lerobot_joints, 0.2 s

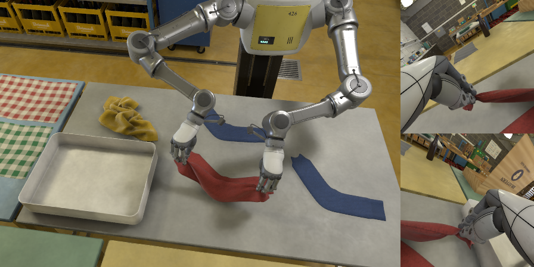R joints 53 73 -72 119 21 -83 111, 666 -399 133, 27 -12 -96, 74 -61 28, 0, tips 17 43 135, 25 53 135, 5 51 135, -11 51 132. L joints 73 16 -75 78 21 -67 86, 776 -124 132, 27 -11 -96, -96 8 -28, 0, tips 17 -42 135, 26 -54 136, 8 -54 136, -11 -52 132. Torso joints 719. Base. Camera 1276 -343 1065, -62 1 -79, 0 100 1
{"right_j1.pos": 53.2, "right_j2.pos": 73.1, "right_j3.pos": -72.3, "right_j4.pos": 118.8, "right_j5.pos": 20.6, "right_j6.pos": -82.7, "right_j7.pos": 111.1, "right_grip.pos": 0, "right_thumb_x.pos": 17.2, "right_thumb_y.pos": 42.6, "right_thumb_z.pos": 134.9, "right_index_x.pos": 25.4, "right_index_y.pos": 53.1, "right_index_z.pos": 135.4, "right_middle_x.pos": 4.5, "right_middle_y.pos": 51.5, "right_middle_z.pos": 135.2, "right_ring_x.pos": -11.1, "right_ring_y.pos": 51.4, "right_ring_z.pos": 131.6, "left_j1.pos": 72.9, "left_j2.pos": 16.0, "left_j3.pos": -74.9, "left_j4.pos": 77.8, "left_j5.pos": 21.2, "left_j6.pos": -66.6, "left_j7.pos": 86.0, "left_grip.pos": 0, "left_thumb_x.pos": 17.0, "left_thumb_y.pos": -41.9, "left_thumb_z.pos": 135.3, "left_index_x.pos": 26.2, "left_index_y.pos": -53.6, "left_index_z.pos": 135.6, "left_middle_x.pos": 8.2, "left_middle_y.pos": -53.9, "left_middle_z.pos": 136.1, "left_ring_x.pos": -11.0, "left_ring_y.pos": -51.6, "left_ring_z.pos": 131.6, "t1.pos": 718.9, "forward.pos": 0.0, "left.pos": 0.0, "turn_left.pos": 0.0}

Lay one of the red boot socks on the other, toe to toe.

{"right_j1.pos": 51.0, "right_j2.pos": 72.9, "right_j3.pos": -73.2, "right_j4.pos": 121.9, "right_j5.pos": 23.3, "right_j6.pos": -84.0, "right_j7.pos": 112.3, "right_grip.pos": 0, "right_thumb_x.pos": 21.9, "right_thumb_y.pos": 79.4, "right_thumb_z.pos": 116.2, "right_index_x.pos": 18.9, "right_index_y.pos": 32.4, "right_index_z.pos": 125.5, "right_middle_x.pos": 5.4, "right_middle_y.pos": 40.4, "right_middle_z.pos": 129.9, "right_ring_x.pos": -11.1, "right_ring_y.pos": 52.0, "right_ring_z.pos": 131.6, "left_j1.pos": 70.4, "left_j2.pos": 17.4, "left_j3.pos": -75.7, "left_j4.pos": 82.9, "left_j5.pos": 24.0, "left_j6.pos": -70.7, "left_j7.pos": 85.4, "left_grip.pos": 0, "left_thumb_x.pos": 21.9, "left_thumb_y.pos": -81.2, "left_thumb_z.pos": 115.5, "left_index_x.pos": 18.4, "left_index_y.pos": -31.8, "left_index_z.pos": 125.2, "left_middle_x.pos": 5.9, "left_middle_y.pos": -42.3, "left_middle_z.pos": 129.6, "left_ring_x.pos": -11.0, "left_ring_y.pos": -52.1, "left_ring_z.pos": 131.6, "t1.pos": 719.5, "forward.pos": -0.1, "left.pos": 0.1, "turn_left.pos": 0.0}
